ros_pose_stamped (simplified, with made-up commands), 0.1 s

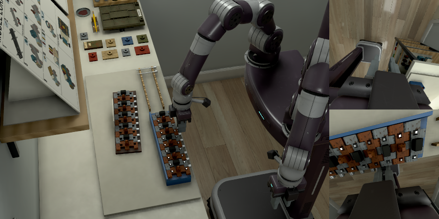R 421 -20 52, 0 0 -100, -2 -100 0, 11. L 221 419 144, 0 -1 -100, 100 -1 0, 30. Base. Camera 721 1076 1331, -15 -68 -72, -98 21 0
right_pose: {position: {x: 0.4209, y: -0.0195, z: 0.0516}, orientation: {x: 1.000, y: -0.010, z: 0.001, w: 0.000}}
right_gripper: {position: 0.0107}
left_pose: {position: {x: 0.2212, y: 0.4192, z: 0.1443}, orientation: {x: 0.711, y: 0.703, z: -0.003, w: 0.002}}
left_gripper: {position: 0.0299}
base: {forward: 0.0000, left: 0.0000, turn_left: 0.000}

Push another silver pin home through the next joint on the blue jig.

right_pose: {position: {x: 0.4259, y: -0.0192, z: 0.0519}, orientation: {x: 1.000, y: -0.010, z: 0.004, w: 0.000}}
right_gripper: {position: 0.0000}
left_pose: {position: {x: 0.2211, y: 0.4192, z: 0.1442}, orientation: {x: 0.711, y: 0.703, z: -0.003, w: 0.002}}
base: {forward: 0.0000, left: -0.0001, turn_left: 0.000}
